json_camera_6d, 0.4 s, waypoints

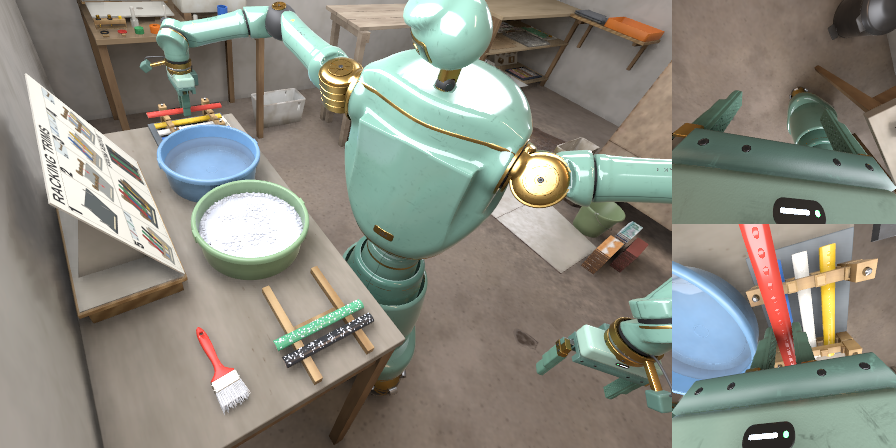R -463 -353 1127, -15 70 70, -54 -65 54, 23. L 426 274 649, -15 70 70, -95 -31 10, 110. Base. Camera 1520, 15 -69 -70
{"right": {"position": [-0.463, -0.353, 1.127], "rotation": [-0.831, 0.297, -0.470, -0.537, -0.652, 0.536], "gripper": 0.023}, "left": {"position": [0.426, 0.274, 0.649], "rotation": [-0.287, 0.646, -0.707, -0.945, -0.310, 0.101], "gripper": 0.110}, "base": [0.000, 0.000, 0.000]}

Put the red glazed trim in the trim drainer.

{"right": {"position": [-0.451, -0.338, 1.158], "rotation": [-0.833, 0.305, -0.462, -0.536, -0.655, 0.532], "gripper": 0.000}, "left": {"position": [0.426, 0.274, 0.649], "rotation": [-0.287, 0.646, -0.707, -0.945, -0.310, 0.101], "gripper": 0.110}, "base": [0.000, 0.000, 0.000]}
